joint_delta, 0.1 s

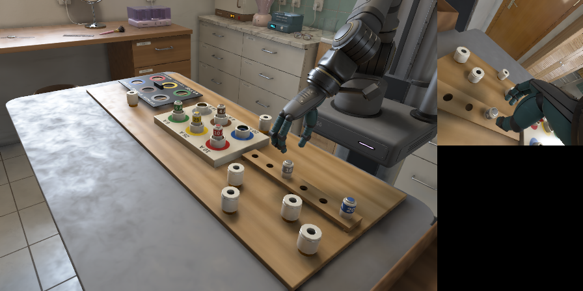R joints -23 10 -4 117 -45 30 72, 490 98 103, 0 0 -100, 96 -29 0, 33, tips 12 16 104, 20 62 105, 6 62 105. Torso joints 498. Base. Camera 938 408 408, -55 -66 -52, -78 62 4

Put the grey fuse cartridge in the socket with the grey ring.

R498503500501496496507500t500500500i500500500m500500500 B500500500
